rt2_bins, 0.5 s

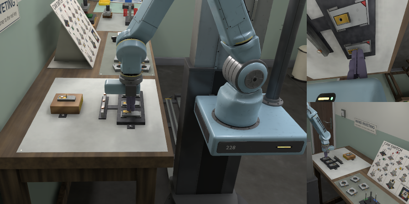R 125 -372 42, 0 0 -100, 1 100 0, 0. Camera 950 -388 510, -87 9 -48, 8 100 5

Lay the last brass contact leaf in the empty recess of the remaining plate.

0 129 128 122 128 128 128 255
